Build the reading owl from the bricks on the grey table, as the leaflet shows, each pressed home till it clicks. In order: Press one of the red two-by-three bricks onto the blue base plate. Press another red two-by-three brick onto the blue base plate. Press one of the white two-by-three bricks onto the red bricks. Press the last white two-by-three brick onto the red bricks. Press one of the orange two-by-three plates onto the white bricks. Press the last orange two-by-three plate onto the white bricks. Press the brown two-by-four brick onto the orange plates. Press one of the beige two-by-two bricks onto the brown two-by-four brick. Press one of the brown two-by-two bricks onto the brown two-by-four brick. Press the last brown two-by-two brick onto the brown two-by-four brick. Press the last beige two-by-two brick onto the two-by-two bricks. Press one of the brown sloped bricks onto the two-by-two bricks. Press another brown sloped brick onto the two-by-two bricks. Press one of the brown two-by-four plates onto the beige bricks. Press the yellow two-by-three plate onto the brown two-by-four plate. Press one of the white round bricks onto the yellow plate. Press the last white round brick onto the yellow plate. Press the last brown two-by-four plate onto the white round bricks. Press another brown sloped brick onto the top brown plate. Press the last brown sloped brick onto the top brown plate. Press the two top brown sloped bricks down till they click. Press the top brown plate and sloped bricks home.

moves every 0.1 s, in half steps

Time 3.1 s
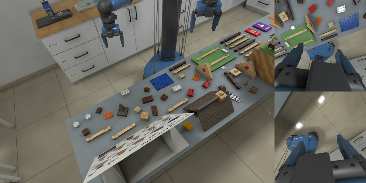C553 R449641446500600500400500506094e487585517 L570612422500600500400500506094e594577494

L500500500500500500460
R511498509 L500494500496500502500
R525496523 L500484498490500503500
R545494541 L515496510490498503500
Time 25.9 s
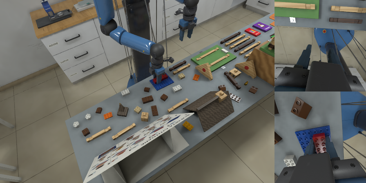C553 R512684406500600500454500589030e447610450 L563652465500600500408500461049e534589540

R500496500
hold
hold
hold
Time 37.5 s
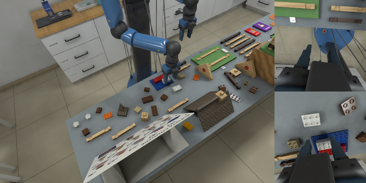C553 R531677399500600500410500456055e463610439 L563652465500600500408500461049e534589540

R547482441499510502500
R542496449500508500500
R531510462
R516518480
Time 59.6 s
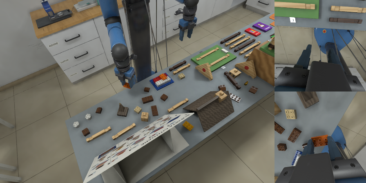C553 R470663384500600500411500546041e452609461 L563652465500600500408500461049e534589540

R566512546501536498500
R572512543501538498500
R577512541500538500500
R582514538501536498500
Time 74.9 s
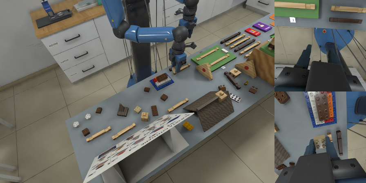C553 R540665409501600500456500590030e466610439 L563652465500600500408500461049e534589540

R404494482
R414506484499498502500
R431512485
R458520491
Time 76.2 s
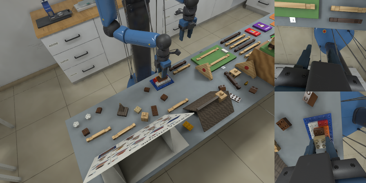C553 R519670405499600500454500589030e452610446 L563652465500600500408500461049e534589540

R500508500
R500508500
R500514500
R498522499
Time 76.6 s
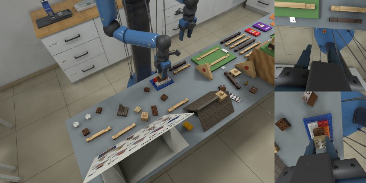C553 R520672405499600500454500589030e452610446 L563652465500600500408500461049e534589540

R498524499500500500500
R498528499
hold
hold
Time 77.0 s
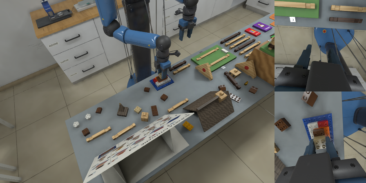C553 R520672405500600499454501589031e452610446 L563652466500600500408500461049e534589540

R498512499
R498500499
R498498499
hold
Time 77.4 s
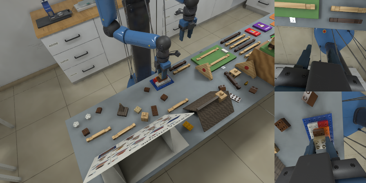C553 R520673405500600500454500589030e451610446 L563652465500600500408500461049e534589540

R499498502
hold
hold
hold
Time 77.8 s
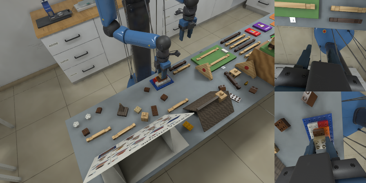C553 R519672405499600500454500589030e451610446 L563652465500600500408500461049e534589540

hold
R500498500500500500510
R500498500500500500509
hold
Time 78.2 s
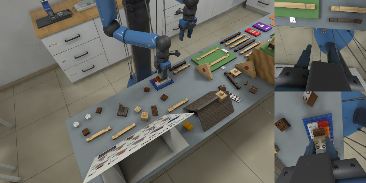C553 R519672405499600500454500589034e451610446 L563652465500600500408500461049e534589540

hold
R498488499
R494466498
R476454489
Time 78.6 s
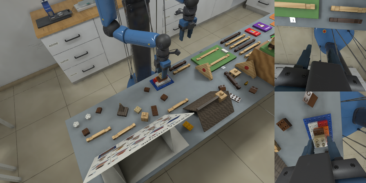C553 R519669405500600500454500589039e451610447 L563652465500600500408500461049e534589540

R444452473500498500500
R419462460500498500504
R406480455500498500500
R402494454
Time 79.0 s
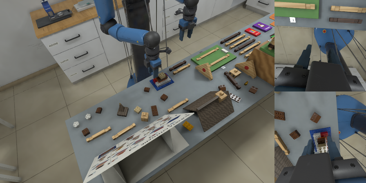C553 R503661397500600500453500588039e446610453 L563652465500600500408500461049e534589540

R401500451499498502500
R401504449499496502500
R403506450499496502500
R402506447499496502500
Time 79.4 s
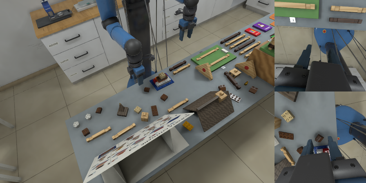C553 R481661386500600500451500587043e449609459 L563652465500600500408500461049e534589540

R404506443499496502500
R405506440499496502500
R408506437
R411506434499496502500
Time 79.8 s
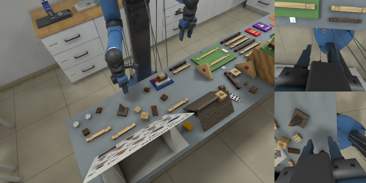C553 R463662375501600500449500586043e455610453 L563652465500600500408500461049e534589540

R413506430
R413506428499496502500
R417504425
R420504422499496502500
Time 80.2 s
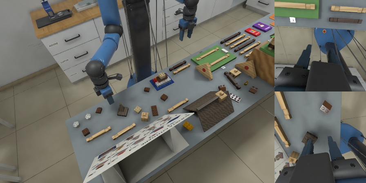C553 R442663358500600500447500585043e455610436 L563652465500600500408500461049e534589540

R421504420
R423506421500498500500
R423508419498498499500
R425512419497496501500
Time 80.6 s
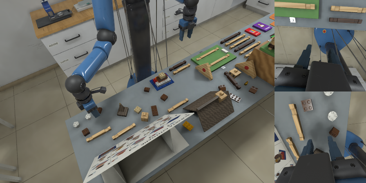C553 R425665340501600500445500583043e448606417 L563652465500600500408500461049e534589540

R426520422
R437532432499498502500
R455546449
R473548469
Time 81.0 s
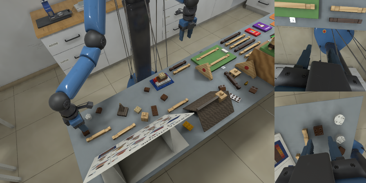C553 R412671327500600500443500582043e439597399 L563652465500600500408500461049e534589540

R488540487
R497526497
R502512501
hold
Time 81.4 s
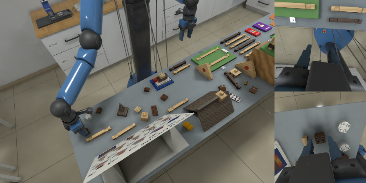C553 R409679324500600500443500582043e437594395 L563652465500600500408500461049e534589540

hold
hold
R500510500
R502518501
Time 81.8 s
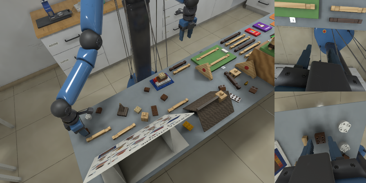C553 R410680324500600500443500582043e437594394 L563652465500600500408500461049e534589540

R502522501
R500522500
R500516500
R500510500
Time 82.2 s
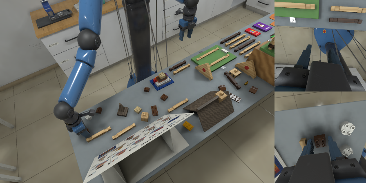C553 R410684324500600500443500582043e436592392 L563652465500600500408500461049e534589540

hold
hold
R499500502500500500460
R501500503500500500460
